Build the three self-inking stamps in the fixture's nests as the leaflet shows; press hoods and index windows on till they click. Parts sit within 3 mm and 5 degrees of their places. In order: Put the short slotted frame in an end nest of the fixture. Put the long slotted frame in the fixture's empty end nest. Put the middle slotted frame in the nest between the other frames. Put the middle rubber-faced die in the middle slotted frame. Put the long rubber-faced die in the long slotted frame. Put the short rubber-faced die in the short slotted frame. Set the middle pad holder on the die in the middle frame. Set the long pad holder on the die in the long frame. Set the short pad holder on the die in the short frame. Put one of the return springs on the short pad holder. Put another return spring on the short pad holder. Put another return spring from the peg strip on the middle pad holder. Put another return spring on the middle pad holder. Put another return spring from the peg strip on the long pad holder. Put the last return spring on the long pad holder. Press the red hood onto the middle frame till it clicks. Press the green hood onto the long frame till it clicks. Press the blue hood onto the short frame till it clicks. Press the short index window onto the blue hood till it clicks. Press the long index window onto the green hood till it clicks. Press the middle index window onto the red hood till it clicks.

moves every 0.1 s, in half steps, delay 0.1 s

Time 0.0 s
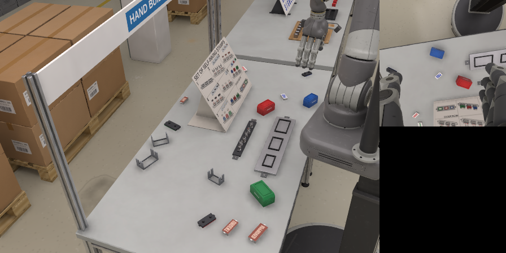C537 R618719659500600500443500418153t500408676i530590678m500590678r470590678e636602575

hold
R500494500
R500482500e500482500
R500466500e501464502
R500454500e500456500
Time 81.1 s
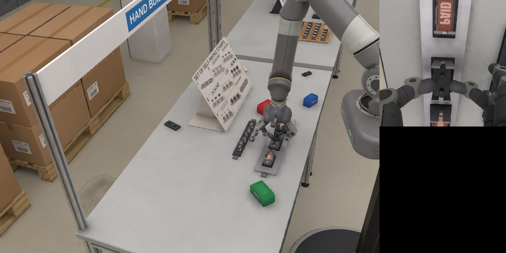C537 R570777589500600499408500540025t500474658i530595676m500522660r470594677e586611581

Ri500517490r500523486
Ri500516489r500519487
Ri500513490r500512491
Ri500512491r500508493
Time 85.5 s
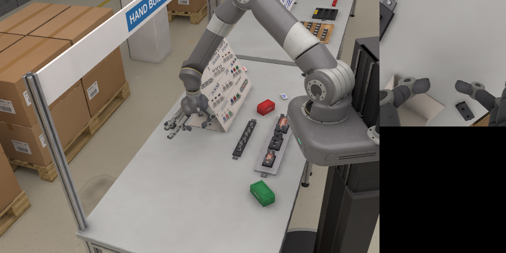C537 R484768604501600500404501472043t500466658i530623659m500532660r470625657e540621587

R422510585501456502500
R424512584501458502500
R429510577501460502500
R436508571501464502500
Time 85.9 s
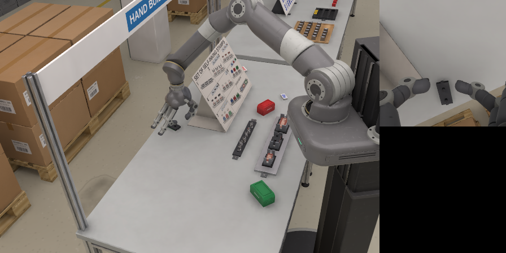C537 R467771622501600499418500442043t500466658i530623659m500532660r470625657e536638595

R453506549503474503500
R470504530503484503500
R486500514501492502500
hold
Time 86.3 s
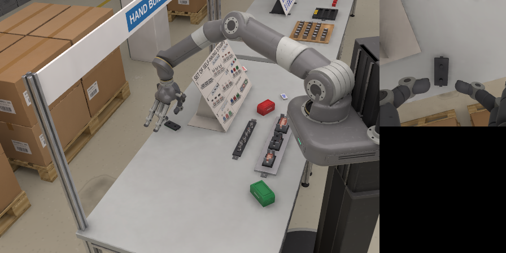C537 R456773634501600499432500426043t500466658i530623659m500532660r470625657e531653596

hold
hold
R503532500
R504560499
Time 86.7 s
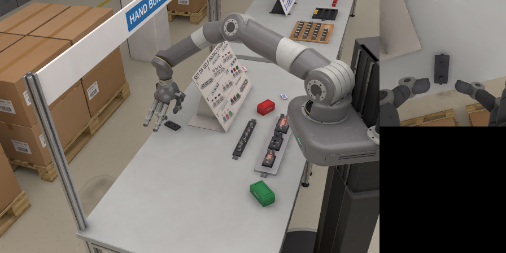C537 R456773635500600499433500426043t500466658i530623659m500532660r470625657e531653596

R503554497
R500528500
R500518500
R502520499t500505500i500502498m500496500
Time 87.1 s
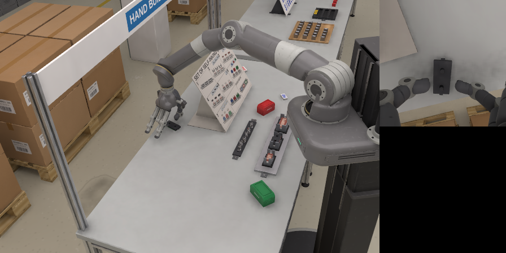C537 R456783635500600499433500426043t500466658i530623659m500532660r470625657e530660596

R500518500t500513500m500488500
R500510500m500488500
Rt500501499m500499499
Rt500501498i500500499m500497497r500498502
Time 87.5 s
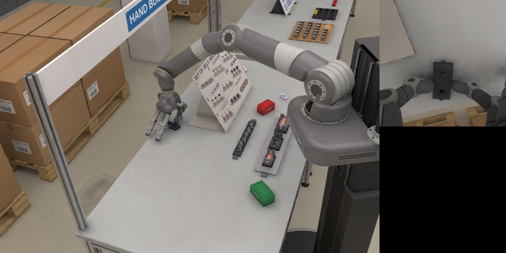C537 R456786635500600499433500426028t500474659i530622659m500525661r470625657e529663596

Rt500502497i500496503m500494496r500493506
Rt500504498i500493506m500493497r500490508
Ri500493505r500491507
Rt500505498i500495504m500493498r500492506
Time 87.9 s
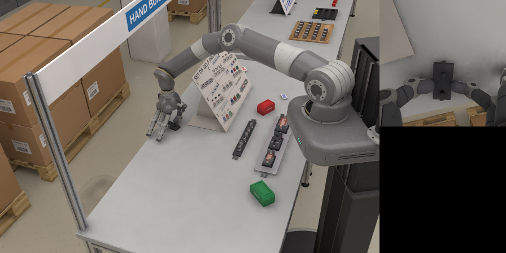C537 R456786634500600499433500426028t500473658i530615665m500524659r470619662e529663596

Ri500496503r500492505
R500498500i500494504r500492505
R500494500i500496503r500492505
R500482500m500492497r500492505
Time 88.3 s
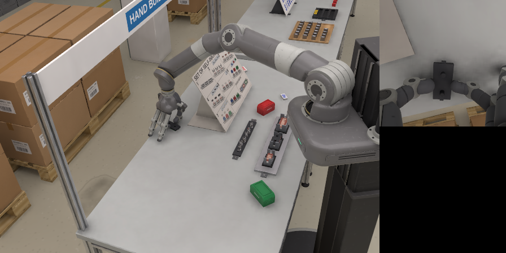C537 R456786634500600499433499426028t500473658i530611668m500524660r470610668e529663596

R502466496502502499500i500498501r500492505
R510438484502512499500i500499500r500493504e516434500
R520418465500520500500e526406500
R535428442500524500500i500497501e531396493
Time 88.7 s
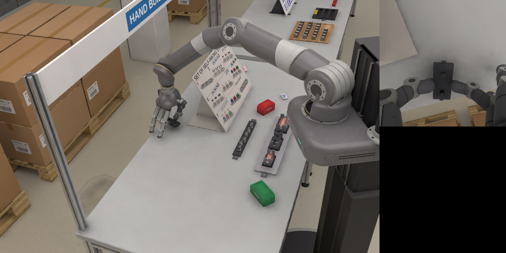C537 R457778633500600500430500429028t500473658i530606671m500524660r470601674e531655596

R549452421500526500500i500494503r500498501
R557476406499526498500i500493504
R564488398499528498500i500493504
R580496405499530498500
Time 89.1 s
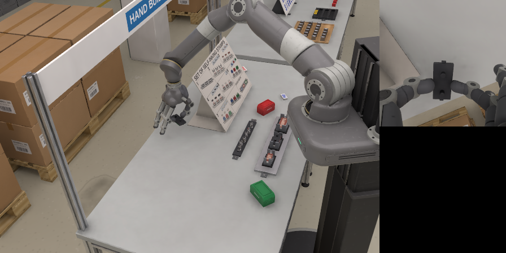C537 R467767617500600501418500443028t500473658i530602673m500524660r470598675e538632593

R598498424499528498500
R614500450497528500500
R623500473497530500500
R624500493497530497500
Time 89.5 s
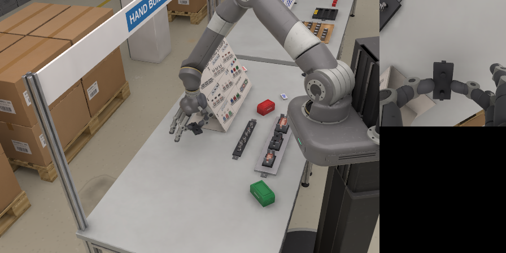C537 R488766600499600501407500463028t500473658i530598676m500524660r470598675e543616586

R626500508497528497500
R626500518499528498500
R627500525499528498500
R625500529499528498500
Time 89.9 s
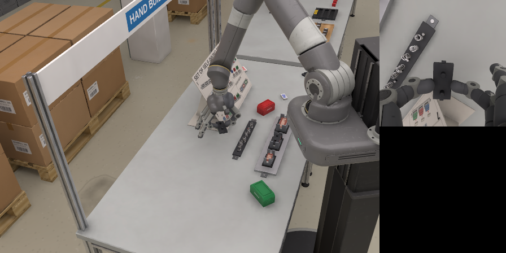C537 R516766601500600500401500485028t500473658i530597676m500524660r470598675e554607585

R622500532499528498500e572486521
R622500534499530498500
R622500534499530498500
R622500534500528500500
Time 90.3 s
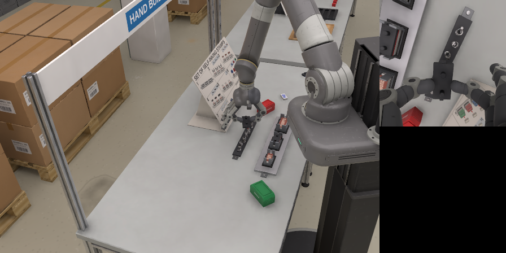C537 R543766608500600499400500508028t500473658i530597676m500524660r470598675e570604589

R623500533502528499500
R616502531502528499500
R607506529499526498500
R579514523499520498500
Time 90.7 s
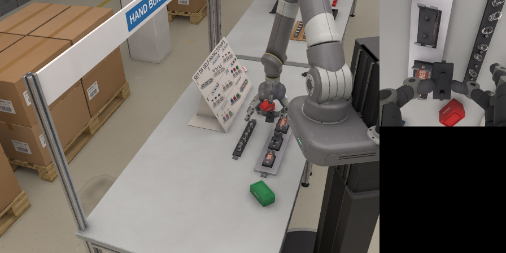C537 R570766616500600500404500529028t500473658i530597676m500524660r470598675e587603593

R546520514500512500500
R517516504502506499500
hold
R499500498
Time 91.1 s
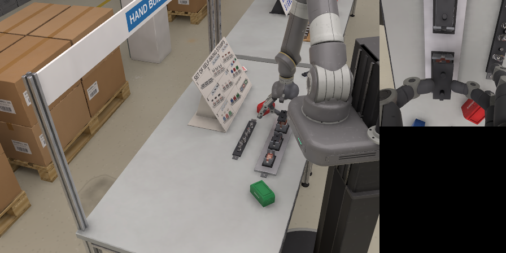C537 R582770619500600499408500539028t500473658i530597676m500524660r470598675e595606596

hold
hold
R502504499498500501500
R503512497
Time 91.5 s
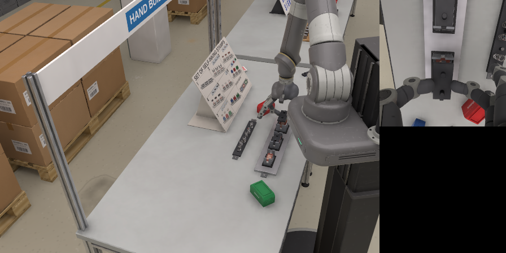C537 R582770619500600500408500539028t500473658i530597676m500524660r470598675e594606596

R504518499500500503500
R502518499
R500518500
R500518500
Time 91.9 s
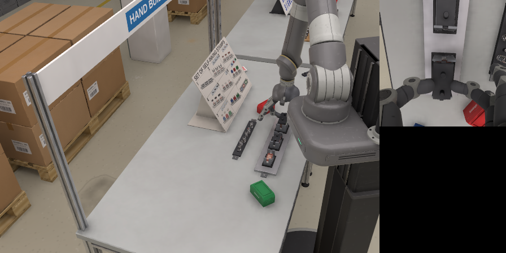C537 R583773619498600499408499539028t500473658i530597676m500524660r470598675e595608598

R500516500
R498514501
R500510500
hold
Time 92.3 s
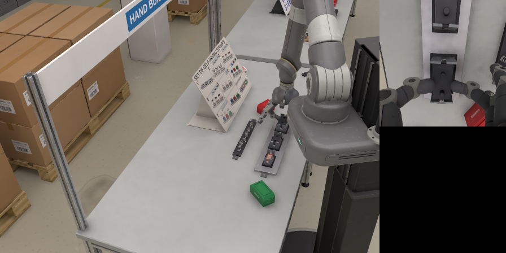C537 R582777619498600499408499539028t500473658i530597676m500524660r470598675e594611601

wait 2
Rt500505498m500493497
Rt500502499m500497499
Rt500499500m500501500
Rt500498500m500502500
Rt500496500m500504500
Rt500494500i500508496m500506500r500508496
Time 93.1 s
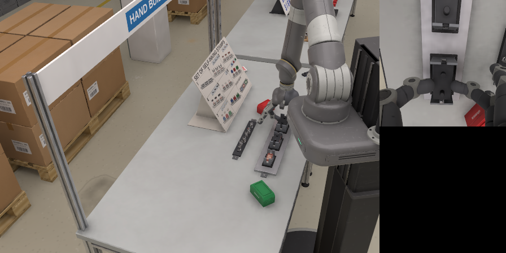C537 R582778619498600499408499539029t500473658i530597676m500525660r470598675e593612601

Ri500516491r500515491
Ri500520487m500504500r500520487
Rt500498500i500516489r500517488
Ri500510492r500512491
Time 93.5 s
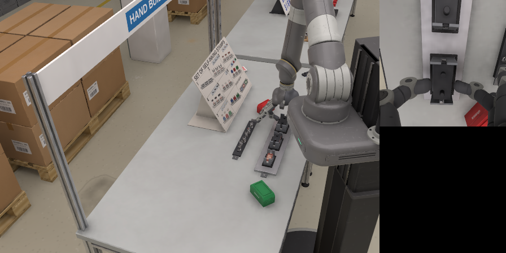C537 R582778619498600499408499539039t500468658i530612668m500530660r470611668e593612601

Ri500509493r500507494
R499490498i500506494r500504496
R499476498t500503500i500504496m500498500r500503497
R500456503t500502500m500499500
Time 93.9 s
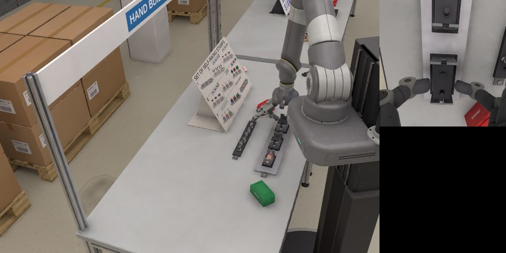C537 R582777619498600499408499539041t500467658i530622659m500531660r470622660e594611600

R499438508500500497500t500503499i500502498m500496498r500502498
R498448517t500503500i500504496m500497500r500504496
R495474522502500499500t500501500i500504497m500498500r500503497
R498494520t500499500i500505495m500501501r500505496
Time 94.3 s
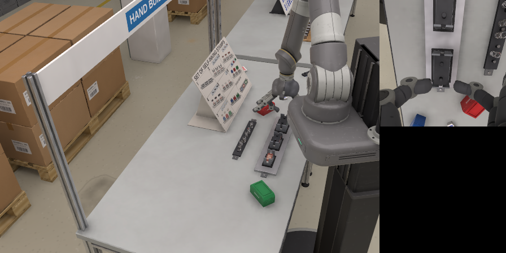C537 R582766621500600500408500539036t500469657i530620661m500528659r470620661e597603593

Rt500499500i500504496m500499500
R500500503i500503497m500500501
Rt500501500i500501499m500498500
Rt500503499i500497503m500495498r500498502
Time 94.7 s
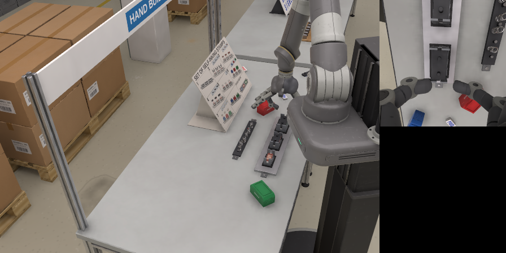C537 R582765623500600500408500539036t500469657i530624657m500528660r470624658e597603593

Rt500501500i500501500m500499500r500500499 B498500505
Rt500501500 B494500516
Rt500500501 B488500530
R500498497500498500500r500505496 B483499543
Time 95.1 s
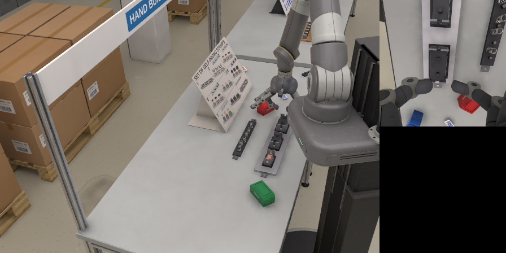C537 R581765623500600500407500537032t500471657i530625657m500526659r470622660e597603593

Rr500505496 B479499554
R499500498 B476499561
B473498567
B472498570
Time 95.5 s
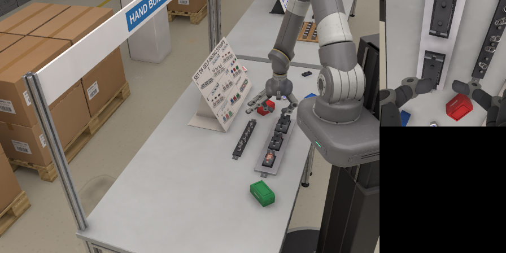C537 R574765618500600500402500521033t500470658i530624658m500526660r470624658e595603591

B472498569
B474498565
R498500501 B477499559
B480499550
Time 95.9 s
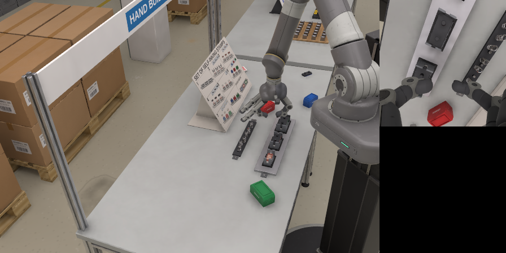C537 R567765611500600500400500500033t500470658i530624658m500526660r470625657e593603589

B485499541
B490500527
R500500500 B495500512
B495500501
